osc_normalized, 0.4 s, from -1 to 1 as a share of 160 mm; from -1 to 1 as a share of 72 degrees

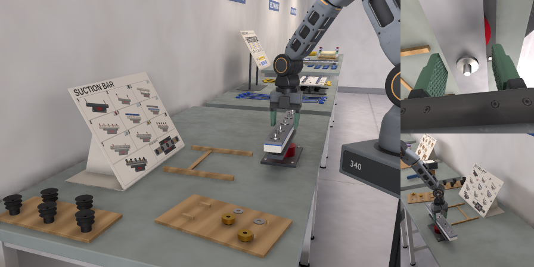R 159 -373 117, 0 0 -100, -70 71 0, 62. Base. Camera 927 611 416, -41 -87 -27, -91 42 0

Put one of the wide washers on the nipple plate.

[0.003, 0.005, 0.075, 0.000, 0.000, 0.000, -0.27, 0.000, 0.000, 0.000]
